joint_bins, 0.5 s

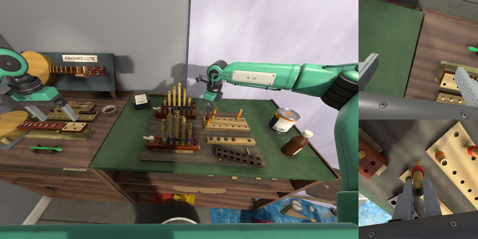R joints 104 33 -106 90 -79 82 0, 639 -163 1107, 0 -1 -100, 81 -58 1, 14. L joints 102 79 -85 110 98 -105 32, 481 467 1200, 0 0 -100, 0 100 0, 110. Torso joints 727. Base. Camera 138 1 1522, 72 0 -70, -1 -100 0

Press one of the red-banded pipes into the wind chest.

129 85 138 118 136 130 121 0 128 128 128 128 128 128 128 255 129 128 128 128
